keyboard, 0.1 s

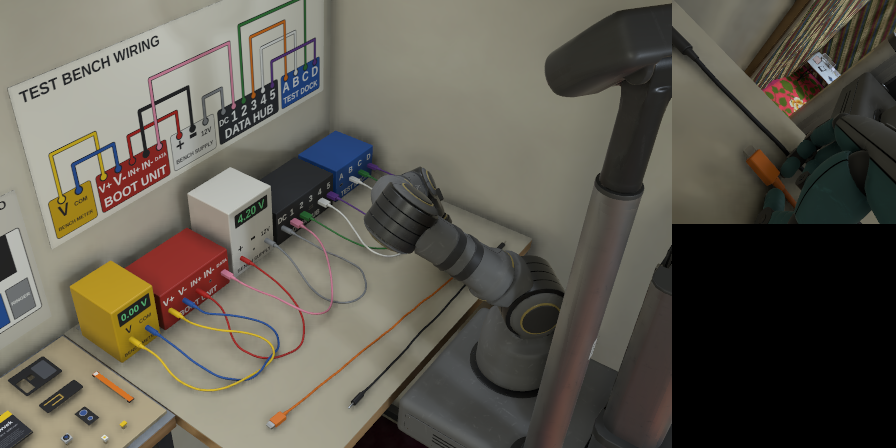R 253 998 1136, -1 100 7, 81 5 -58, 6, tips 15 26 90, 15 52 91, 5 37 63. Base. Camera 995, 1 61 80, 100 -2 0

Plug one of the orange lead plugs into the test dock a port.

> x6
